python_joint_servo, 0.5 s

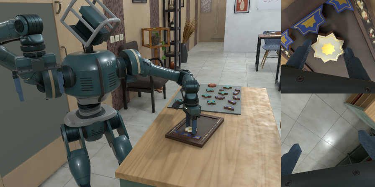R joints -25 134 46 93 -49 98 -147, 412 -290 1153, 0 0 -100, 0 100 0, 110. L joints 37 65 -38 113 -108 99 -73, 398 341 835, 1 1 -100, -94 34 -1, 63. Torso joints 329. Base. Camera 1202 -369 1384, -83 46 -32, 50 87 -5
right.servo_j([-0.433, 2.346, 0.810, 1.624, -0.861, 1.717, -2.559])
right.gripper.move(0.110)
left.servo_j([0.650, 1.135, -0.665, 1.979, -1.887, 1.730, -1.268])
left.gripper.move(0.063)
torso.move(0.329)
base.move(0.000, 0.000, 0.000)

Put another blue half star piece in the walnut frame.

left.servo_j([0.661, 1.141, -0.658, 1.987, -1.872, 1.744, -1.264])
left.gripper.move(0.078)
